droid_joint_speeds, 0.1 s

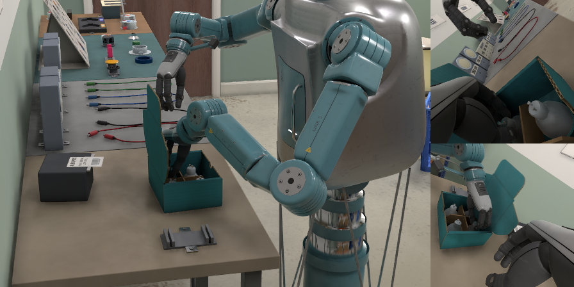R joints 38 64 -30 136 73 -64 14, 396 -183 152, -4 16 -99, 70 71 8, 22, tips 15 28 125, 21 65 125, 5 65 126. L joints 40 27 -53 118 37 -64 -6, 440 3 52, 23 -9 -97, -37 91 -17, 14, tips 15 -33 124, 21 -62 125, 4 -61 124. Torso joints 259. Base. Camera 661 1539 724, -20 -91 -36, -98 21 0

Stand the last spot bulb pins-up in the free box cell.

[0.01, -0.01, 0.00, -0.01, 0.00, -0.01, 0.00, 0.77, 0.000, 0.000, 0.000, 0.000, 0.000, 0.000, 0.000, 0.000, 0.000, 0.00, 0.01, 0.00, -0.02, 0.01, 0.02, -0.01, 1.00, -0.005, 0.050, 0.015, 0.005, -0.036, 0.010, -0.004, -0.016, 0.005, 0.000, 0.000, 0.000, 0.00]
